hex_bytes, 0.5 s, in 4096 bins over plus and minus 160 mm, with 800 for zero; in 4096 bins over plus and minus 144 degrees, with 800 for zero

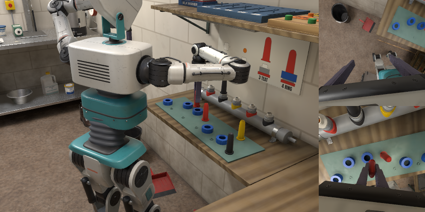R 187 615 1418, 0 100 0, 11 0 -99, 21. L -218 393 1567, 0 100 0, 85 0 -53, 128. Base. Camera 718, 0 42 91, 100 1 0

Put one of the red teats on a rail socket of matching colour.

AF63C8637800800800DAE800800800800800800000800800800
